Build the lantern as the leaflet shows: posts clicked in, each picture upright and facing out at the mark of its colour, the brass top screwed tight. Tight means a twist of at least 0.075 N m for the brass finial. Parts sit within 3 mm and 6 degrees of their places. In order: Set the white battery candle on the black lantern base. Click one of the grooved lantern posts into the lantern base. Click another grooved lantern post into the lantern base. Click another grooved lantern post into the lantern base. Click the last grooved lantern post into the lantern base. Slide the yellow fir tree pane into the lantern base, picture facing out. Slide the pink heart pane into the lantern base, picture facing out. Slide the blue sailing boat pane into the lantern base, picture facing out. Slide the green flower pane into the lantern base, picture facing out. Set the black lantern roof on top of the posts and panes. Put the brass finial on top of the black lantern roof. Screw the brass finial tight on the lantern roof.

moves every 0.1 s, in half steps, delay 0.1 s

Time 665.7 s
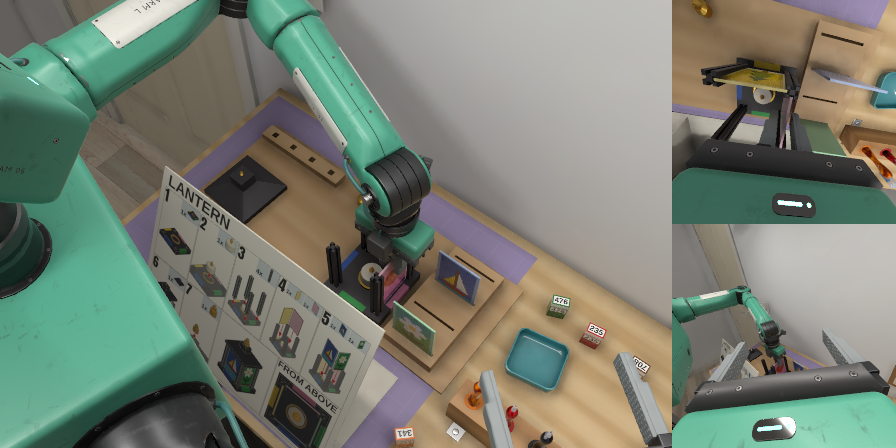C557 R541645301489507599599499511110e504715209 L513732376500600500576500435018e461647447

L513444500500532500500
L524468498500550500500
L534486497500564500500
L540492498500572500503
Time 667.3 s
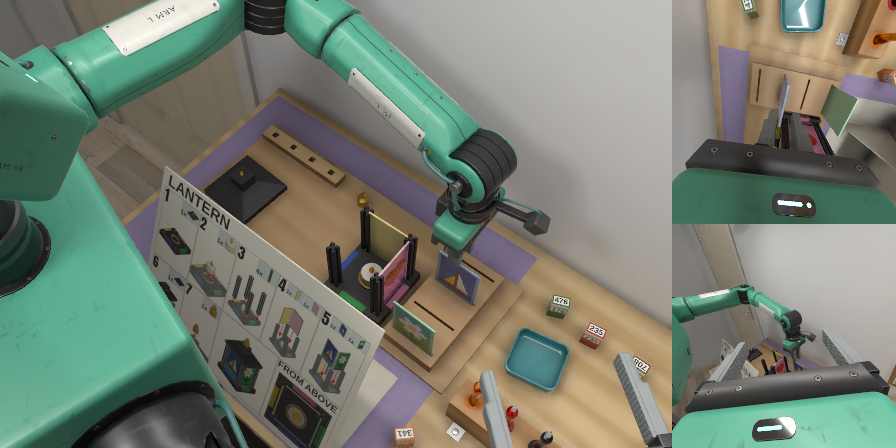C557 R541645300489507599599499511110e503714209 L538725375500600499433499425021e472646436

hold
hold
L498514501
L500532503
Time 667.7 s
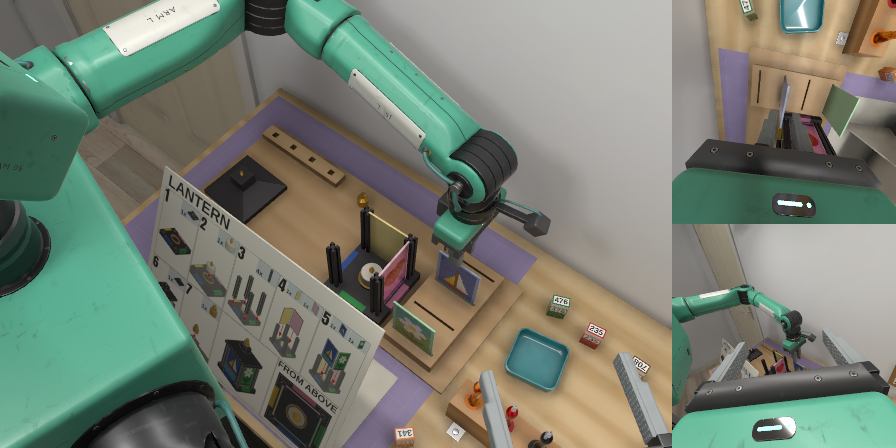C557 R541645301489507599599499511110e503714209 L539725375500600500433500426021e472646436

L500548503
L500552500
L500548500
L497538500
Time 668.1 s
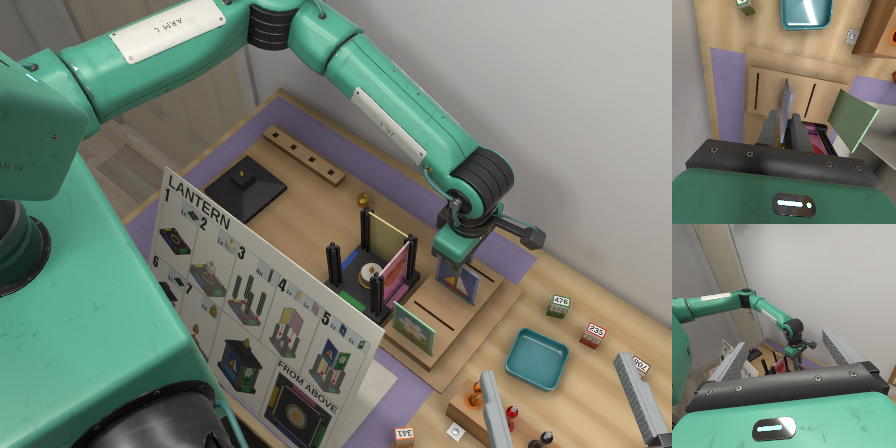C557 R541645301489507599599499511110e503714209 L539736375500600499433499426021e473651434

L497520503
hold
hold
L497498500500500500479
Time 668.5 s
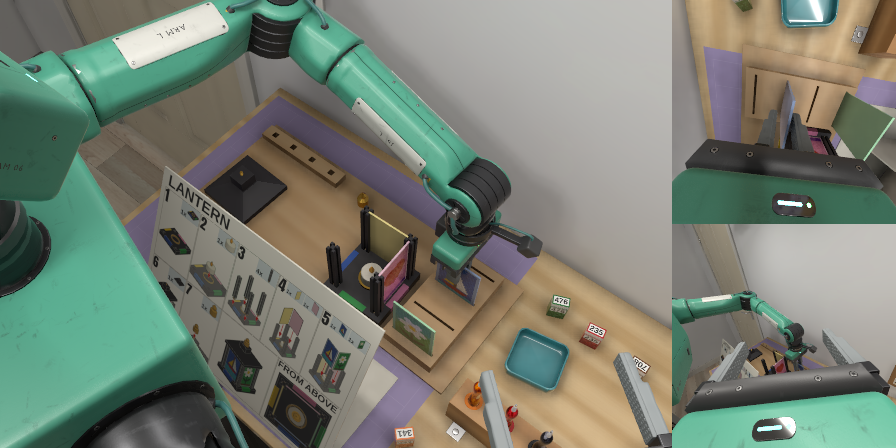C557 R541645301489507599599499511110e503714209 L539740375500600500433500426021e473655434

hold
hold
hold
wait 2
L497478500
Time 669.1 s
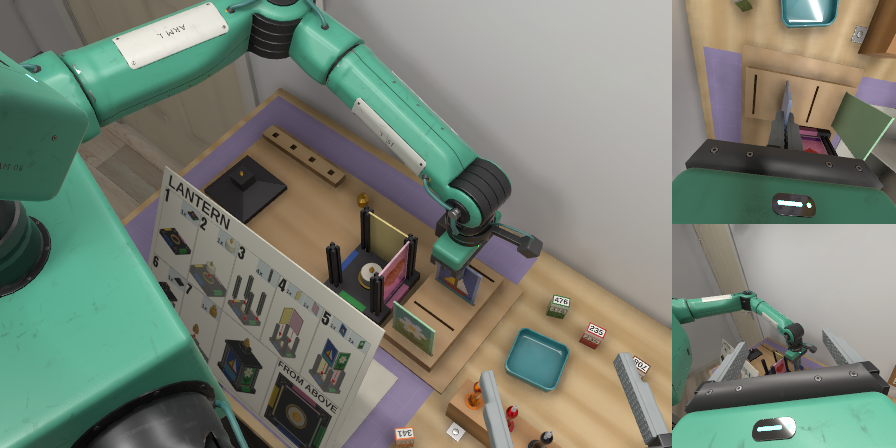C557 R541645301489507599599499511110e503714209 L539740375500600500433500426002e473655433

L496458501500502500500e501472504
L494440505500510500500
L492432509500520500500
L488422517500536500500
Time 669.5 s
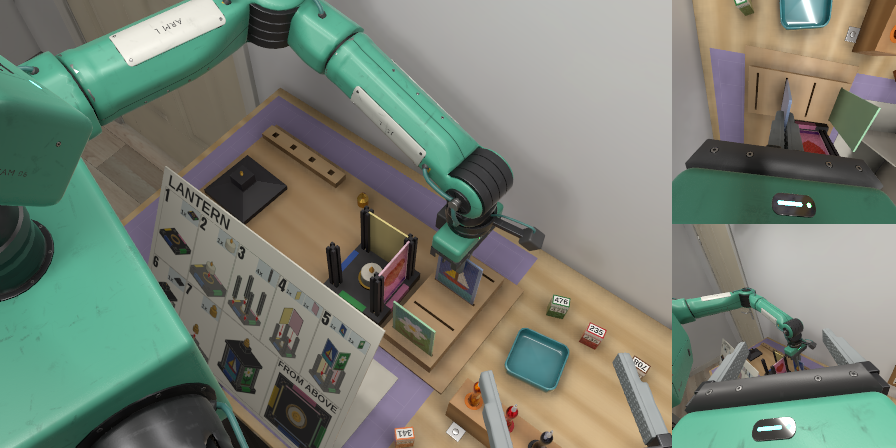C557 R541645301489507599599499511110e504715209 L539733375500600500431500428002e472650435

L478422524500550500500
L471414527500562500500
L463410528500568500500
L451412525500570500500
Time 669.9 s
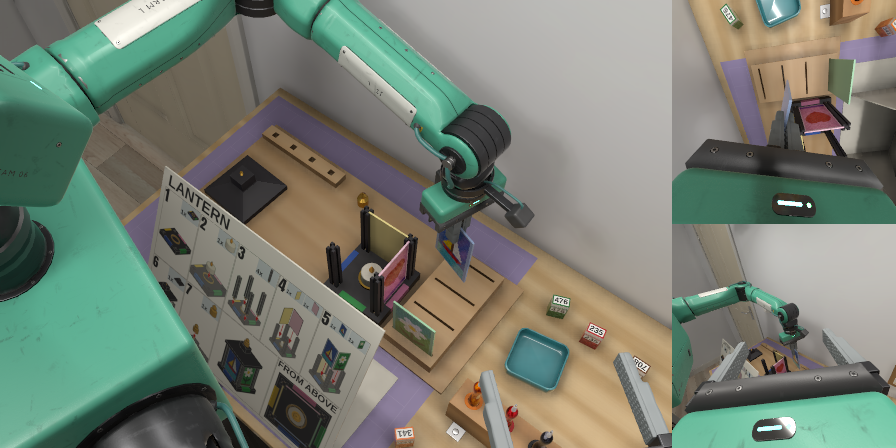C557 R541645301489507599599499511110e504715209 L535716380500600500410500456002e467640441

L437424521500570500500
L419442518500570500500e448466541
L408460517501568502500
L403482518501568502500
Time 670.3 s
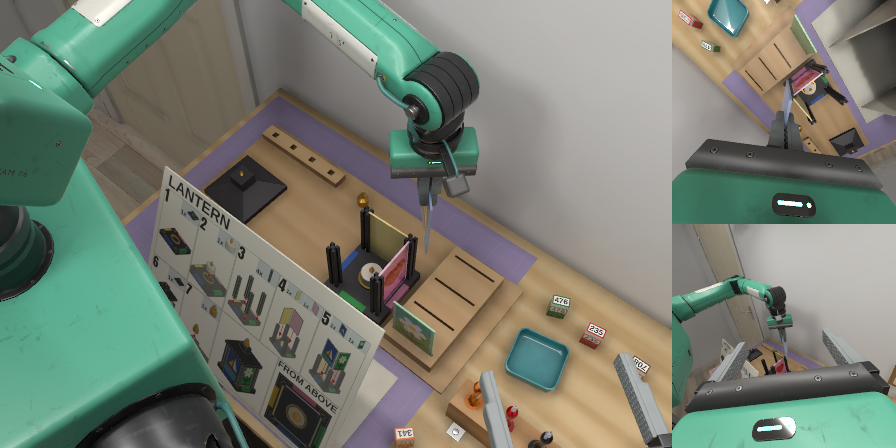C557 R541645300489507599599499511110e504715209 L522700384500600499400500507002e457631450

L405500517501566502500
L418512517500556500500
L432520515498544501500
L452526511500530503500
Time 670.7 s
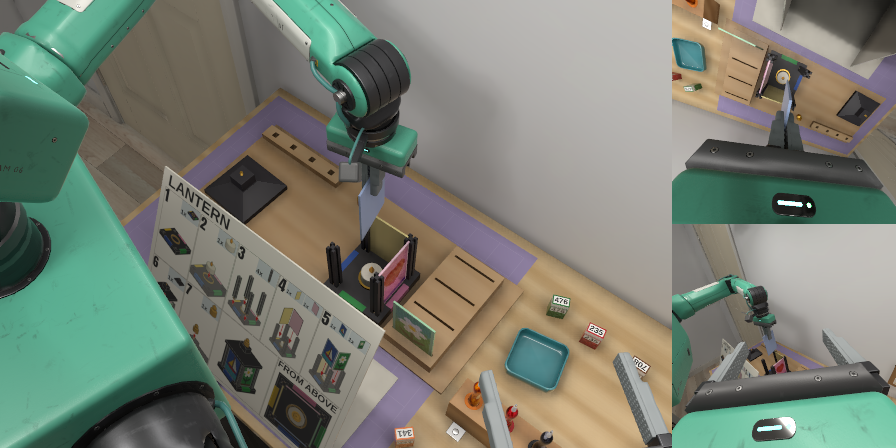C557 R541645301489507599599499511110e503715209 L503698388500600500415500552002e444631458

L468528508501518502500
L483518504
hold
hold
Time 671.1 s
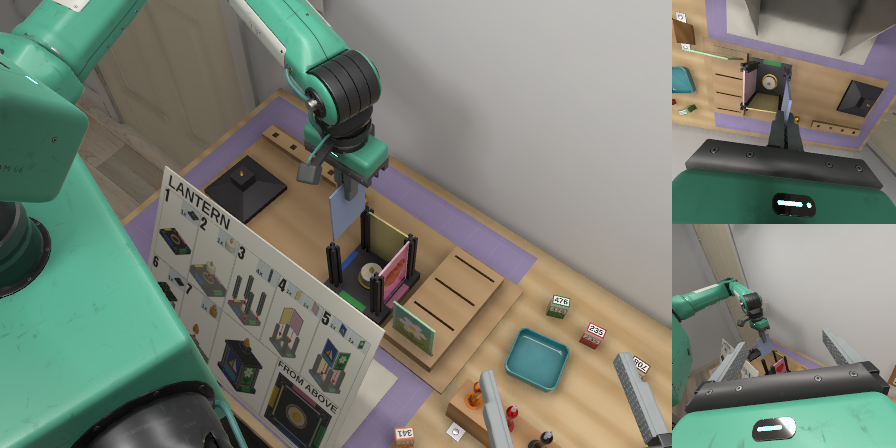C557 R541645301489507599599499511110e503715209 L496704390499600500424499565002e439634461

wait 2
L498504501
L500508500
L498510501
L498510501
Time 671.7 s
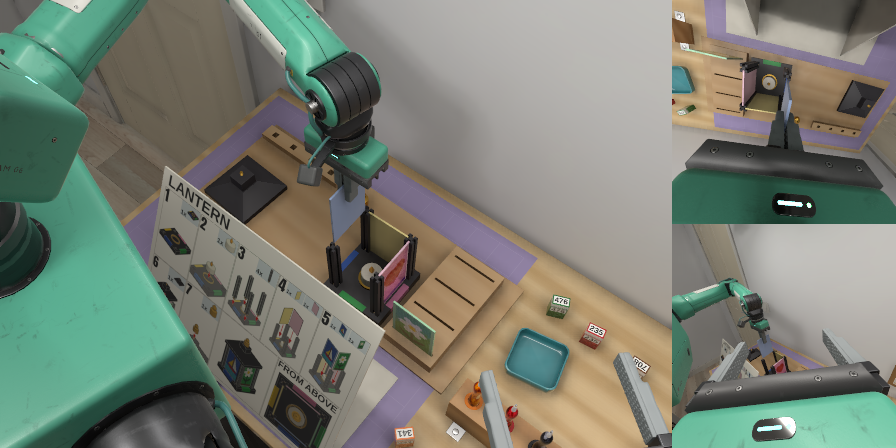C557 R541645301489507599599499511110e503715209 L496705390499600500424499565002e439635461

L498512501e503500497
L497512500
hold
hold
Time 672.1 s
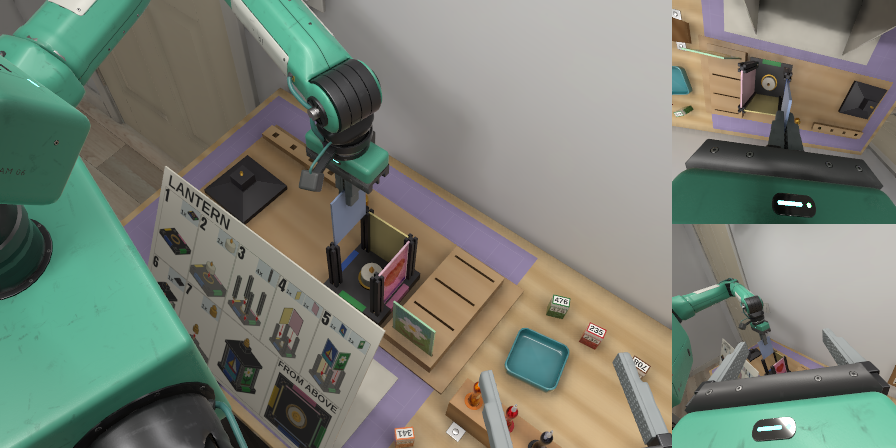C557 R541645301489507599599499511110e504715209 L496707390499600500424499565002e440635461

hold
L497520503
L497540503
L497558500
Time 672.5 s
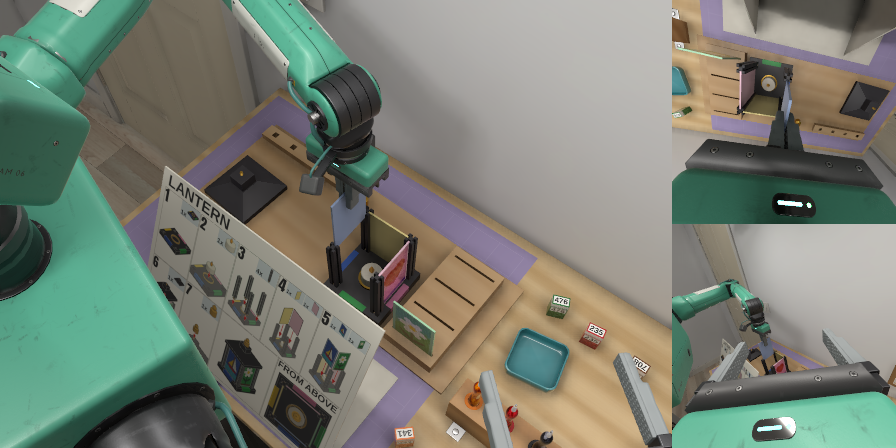C557 R541645300489507599599499511110e504715209 L496711390499600500424499565002e440636461

L497566500
L498568501
L497566503
L496560501
